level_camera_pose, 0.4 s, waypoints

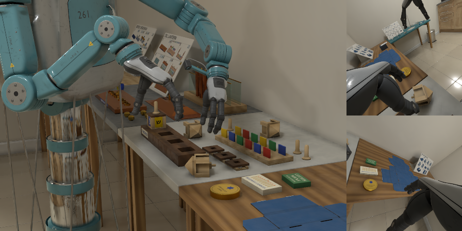R -48 311 1334, 0 100 0, 89 0 -45, 96, tips 15 -12 123, 21 106 124, 4 106 125. L 86 411 1592, -26 96 -5, -24 -1 97, 74, tips 15 -3 125, 21 -92 126, 4 -92 125. Base. Camera 553, -1 23 97, 100 3 0
R488578584500600500589500455096t500500500i500500500m500500500 L521603648474596495476499597074t500500500i500500500m500500500 B500500500

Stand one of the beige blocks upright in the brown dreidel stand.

L523618643466594502504500600074t500501500
